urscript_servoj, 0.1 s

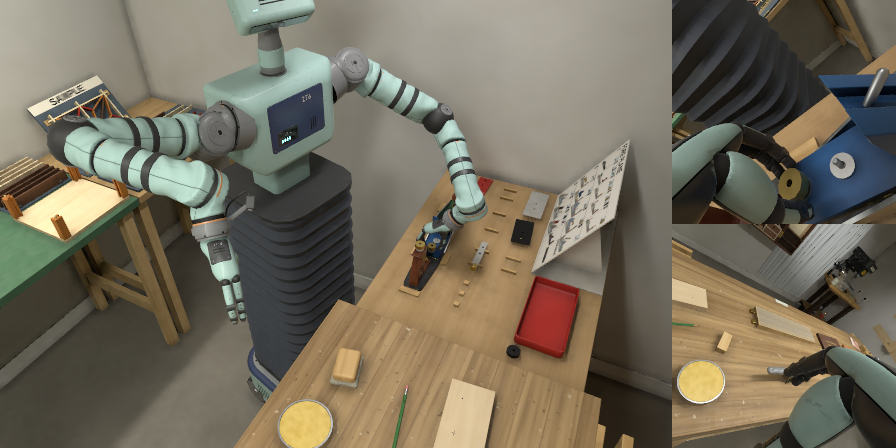R joints 30 114 -28 118 -121 73 -136, 397 -466 420, 0 0 -100, 87 -50 0, 81, tips 13 -10 103, 18 89 104, 3 90 105. L joints 45 44 -71 71 131 -96 -95, 358 234 41, 1 0 -100, 86 52 1, 31, tips 13 -17 105, 20 -61 106, 5 -62 106. Torso joints 432. Base. Camera 972 -768 1081, -55 54 -63, 72 69 -5
servoj([0.5231, 1.9873, -0.4866, 2.0575, -2.1200, 1.2723, -2.3788]) # right
rq_move(0) # right
set_thumb([0.013, -0.010, 0.103]) # right
set_index([0.018, 0.089, 0.104]) # right
set_middle([0.003, 0.090, 0.105]) # right
servoj([0.7875, 0.7718, -1.2449, 1.2346, 2.2877, -1.6675, -1.6503]) # left
rq_move(156) # left
set_thumb([0.013, -0.017, 0.105]) # left
set_index([0.020, -0.061, 0.106]) # left
set_middle([0.005, -0.062, 0.106]) # left
set_torso([0.432])
set_base([0.000, 0.000, 0.0000])

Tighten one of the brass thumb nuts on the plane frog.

servoj([0.7826, 0.7762, -1.2405, 1.2372, 2.2876, -1.6536, -1.6390]) # left
rq_move(155) # left
set_thumb([0.012, -0.017, 0.105]) # left
set_index([0.020, -0.062, 0.106]) # left
set_base([0.000, 0.000, -0.0001])
